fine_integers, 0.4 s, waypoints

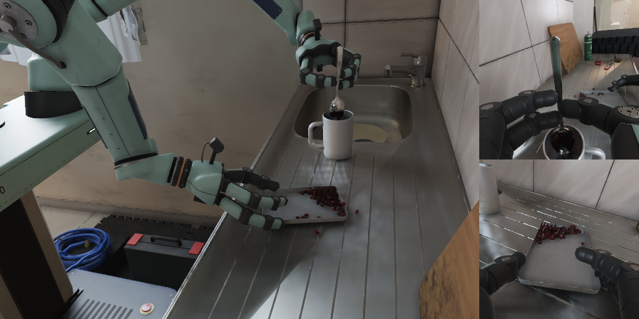R 679 23 26, 87 28 -41, 34 -93 10, 86, tips 0 -60 176, 15 32 176, -15 65 178. L 779 274 186, 44 -85 -28, -89 -44 -6, 0, tips 0 11 159, 15 -11 161, -15 -8 160. Camera 865 -605 469, -32 82 -47, 94 31 -11
67916,2336,2640,-24971,-5272,-16400,8586,0,-5986,17639,1517,3183,17577,-1517,6518,17760,77854,27377,18593,17857,-11597,13867,0,0,1131,15861,1517,-1062,16067,-1517,-830,16012

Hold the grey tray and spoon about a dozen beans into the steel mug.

67912,2335,2662,-24964,-5260,-16395,7086,0,-3602,17522,1517,3202,17573,-1517,2923,17461,77841,27361,18605,17857,-11596,13870,0,0,861,15569,1517,-996,16085,-1517,-440,15768
